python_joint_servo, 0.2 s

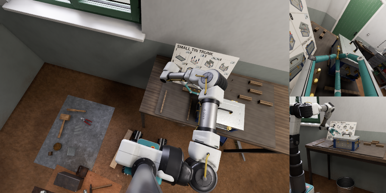R joints 99 2 -142 83 101 -115 -100, 532 -272 131, -22 -93 -28, -98 21 7, 7, tips 0 -11 199, 9 4 199, -8 4 199. Torso joints 402. Base. Camera 44 12 1051, 34 11 -93, 29 -96 0
arm.servo_j([1.722, 0.035, -2.474, 1.450, 1.762, -1.999, -1.752])
arm.gripper.move(0.007)
arm.move_thumb(0.000, -0.011, 0.199)
arm.move_index(0.009, 0.004, 0.199)
arm.move_middle(-0.008, 0.004, 0.199)
torso.move(0.402)
base.move(0.000, 0.000, 0.000)

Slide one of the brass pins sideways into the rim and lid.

arm.servo_j([1.730, 0.048, -2.477, 1.476, 1.753, -1.992, -1.747])
arm.gripper.move(0.000)
arm.move_thumb(0.000, -0.003, 0.196)
arm.move_index(0.000, -0.002, 0.195)
arm.move_middle(0.001, -0.002, 0.195)
